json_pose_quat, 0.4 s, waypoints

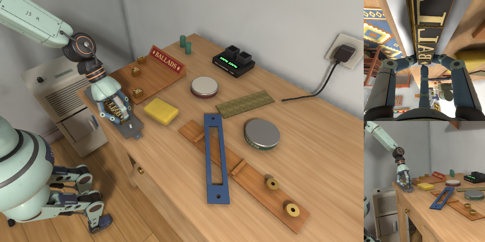R 367 -199 1027, 13 -49 -86, 93 -25 28, 23, tips 0 -23 146, 20 13 147, -10 6 142. Base. Camera 270 -696 1577, 36 52 -78, 82 -57 0
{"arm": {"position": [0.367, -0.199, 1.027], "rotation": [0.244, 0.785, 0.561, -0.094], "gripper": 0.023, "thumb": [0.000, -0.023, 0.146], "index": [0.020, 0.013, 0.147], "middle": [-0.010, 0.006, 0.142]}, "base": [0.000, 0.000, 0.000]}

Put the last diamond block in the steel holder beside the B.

{"arm": {"rotation": [0.244, 0.785, 0.562, -0.094], "gripper": 0.032, "thumb": [0.000, -0.027, 0.146], "index": [0.024, 0.016, 0.147], "middle": [-0.014, 0.008, 0.143]}}
